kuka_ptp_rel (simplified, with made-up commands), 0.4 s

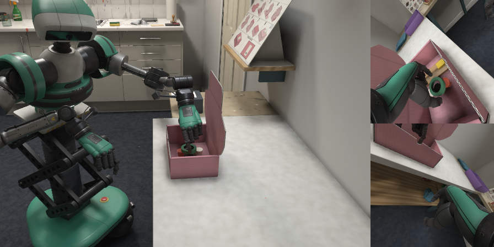R joints 30 64 -21 136 38 -76 46, 490 -222 810, 9 0 -100, 99 8 9, 32, tips 15 15 125, 15 79 125, 7 44 74, -10 40 66, -21 39 59. L joints 85 17 -56 71 62 -70 -13, 676 3 850, 10 8 -99, -58 81 1, 44, tips 15 -6 124, 15 -87 126, 6 -43 74, -10 -40 63, -22 -39 58. Torso joints 142. Base. Camera 1152 -879 1415, -44 79 -43, 87 49 1

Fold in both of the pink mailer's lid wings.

R: PTP_REL {A1 0.03, A2 -0.05, A3 -0.05, A4 -0.05, A5 -0.02, A6 0.00, A7 -0.03}
R: GRIP(32.3)
L: PTP_REL {A1 4.93, A2 -1.07, A3 1.57, A4 -1.30, A5 2.05, A6 -4.50, A7 0.26}
L: GRIP(44.4)
L: SET_ring({ring_x 0.0, ring_y 0.2, ring_z 2.4})
